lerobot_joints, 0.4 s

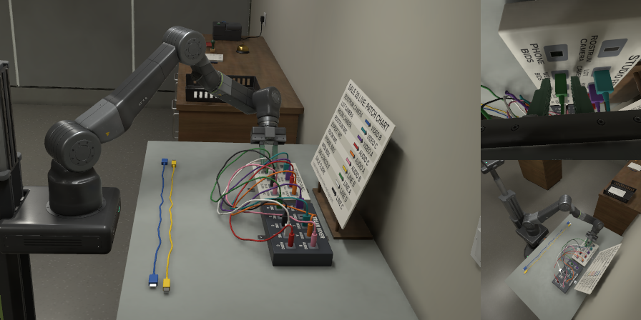R joints -36 63 57 -30 85 135, 633 202 924, 0 -62 -78, 100 0 0, 27. Torso joints 475. Base. Camera 369 -1478 1664, 9 91 -39, 100 -8 6
{"j1.pos": -35.5, "j2.pos": 62.8, "j3.pos": 57.4, "j4.pos": -30.5, "j5.pos": 85.2, "j6.pos": 135.1, "grip.pos": 24, "t1.pos": 475.3, "forward.pos": 0.0, "left.pos": 0.0, "turn_left.pos": 0.0}

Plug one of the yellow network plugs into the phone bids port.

{"j1.pos": -36.1, "j2.pos": 61.0, "j3.pos": 55.5, "j4.pos": -28.3, "j5.pos": 87.1, "j6.pos": 133.5, "grip.pos": 24, "t1.pos": 475.6, "forward.pos": 0.0, "left.pos": 0.1, "turn_left.pos": 0.0}
